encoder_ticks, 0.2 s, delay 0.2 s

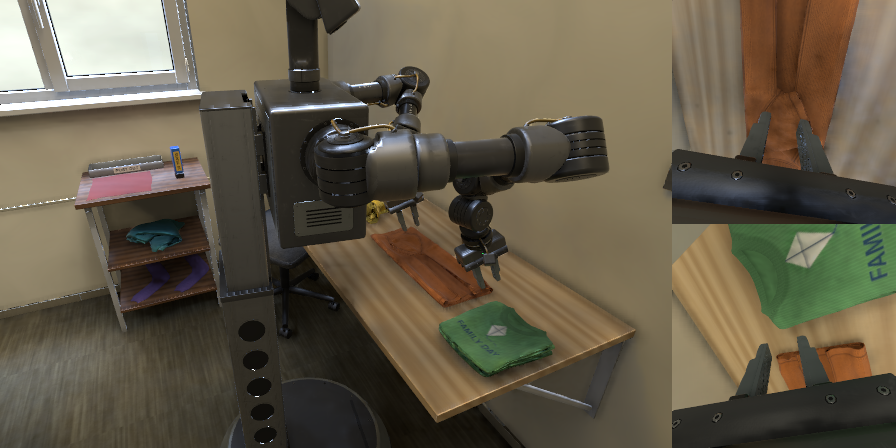R joints 95 13 -122 122 -67 -32 107, 468 -135 116, 37 0 -93, -93 1 -37, 32. L joints 95 18 -124 138 -72 -36 -63, 396 187 121, 31 0 -95, -95 0 -31, 32. Torso joints 740. Base. Camera -108 -895 723, 21 87 -45, 97 -24 -1
3132,2195,658,3432,1285,1681,3267,32,3129,2258,637,3613,1230,1637,1332,32,740,0,0,2048

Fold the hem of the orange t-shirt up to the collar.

3132,2186,658,3445,1282,1681,3222,32,3133,2252,660,3564,1245,1690,1351,32,740,0,0,2048
